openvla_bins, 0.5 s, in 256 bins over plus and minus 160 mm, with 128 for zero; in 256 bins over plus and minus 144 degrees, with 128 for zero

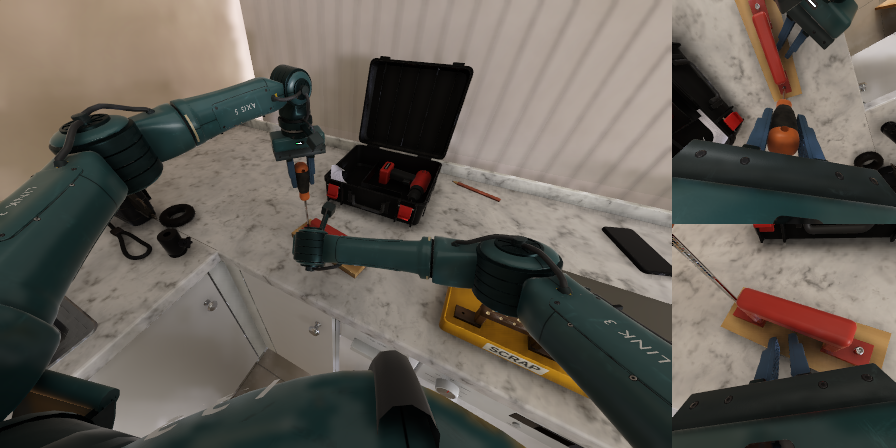R -34 59 649, 5 8 100, 100 7 -5, 15. L -82 -108 598, 1 72 69, -94 23 -23, 32. Base. Head 11 43. Camera 518, 0 -73 -68

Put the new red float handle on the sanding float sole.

128 128 128 128 128 128 33 128 125 124 128 96 98 0 128 128 128 128 128
